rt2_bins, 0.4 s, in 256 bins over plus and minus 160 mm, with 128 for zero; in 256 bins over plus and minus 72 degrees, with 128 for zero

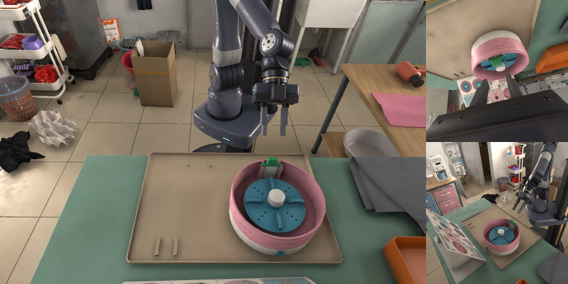R 331 311 190, 59 38 -72, -55 84 -1, 39. Base. Camera 835 447 652, -59 -38 -71, -56 83 2

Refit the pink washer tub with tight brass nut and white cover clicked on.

0 109 113 156 121 140 127 165 128 128 128
